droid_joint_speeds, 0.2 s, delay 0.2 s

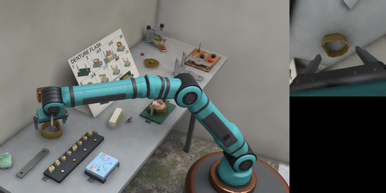R joints -61 35 58 -25 83 82, 599 785 61, 40 -13 -91, 31 95 0, 110. Camera -508 1388 1142, 55 -59 -59, -69 -72 8

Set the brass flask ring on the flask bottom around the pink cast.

[0.02, 0.01, 0.10, -0.01, -0.11, 0.03, 0.00]
